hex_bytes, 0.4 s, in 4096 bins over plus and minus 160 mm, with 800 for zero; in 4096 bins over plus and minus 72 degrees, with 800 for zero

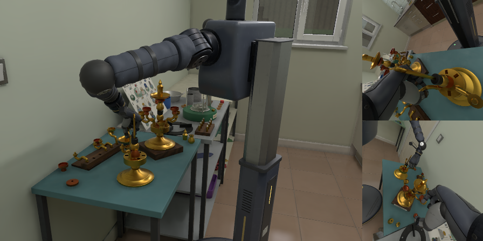R 65 244 1509, 0 100 0, -83 0 -55, 25, tips 15 19 124, 15 74 125, 6 44 74, -10 40 66, -21 40 59. L -199 478 1168, -16 98 15, -83 -5 -55, 1, tips 15 -35 124, 16 -57 126, 7 -45 62, -10 -43 56, -22 -42 51. Base. Camera 656, 1 33 94, 100 -3 0

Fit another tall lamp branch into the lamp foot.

800800800800800800BF580080080080080080080080080080080080080080080080A80882083B7F479BFFF800800800800800800800800800800800800800800800800800800
